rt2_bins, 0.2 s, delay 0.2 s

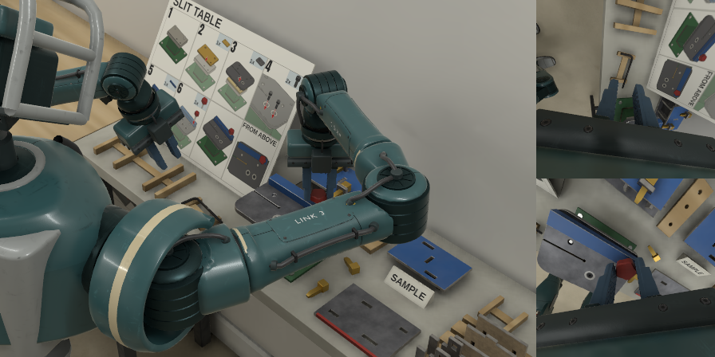R 518 -184 139, 1 0 -100, 52 -86 0, 28. L 452 90 153, 31 -10 -94, 89 -31 33, 22. Base. Camera -498 -694 1070, 67 40 -62, 52 -86 0

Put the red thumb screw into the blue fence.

0 128 128 130 128 127 128 255 128 128 128 128 128 128 203 128 128 128
